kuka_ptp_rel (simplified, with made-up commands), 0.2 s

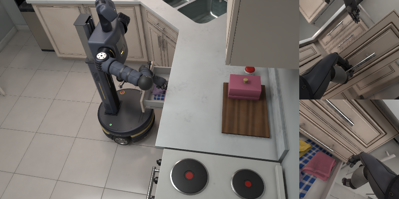R joints 85 23 -128 127 -159 83 -55, 405 -71 692, 7 -1 -100, 100 1 7, 44, tips 15 17 125, 24 76 126, 6 76 125, -10 40 66, -22 40 59. L joints -33 16 -47 73 -126 -68 140, 190 112 486, 70 1 -71, -71 -1 -70, 0, tips 16 -41 123, 24 -48 124, 5 -44 121, -10 -42 56, -22 -42 51. Torso joints 573. Base. Camera 765 -1379 2196, -22 60 -77, 97 21 -11

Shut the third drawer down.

R: GRIP(43.8)
L: PTP_REL {A1 2.10, A2 0.06, A3 0.71, A4 1.12, A5 1.60, A6 2.75, A7 -1.20}
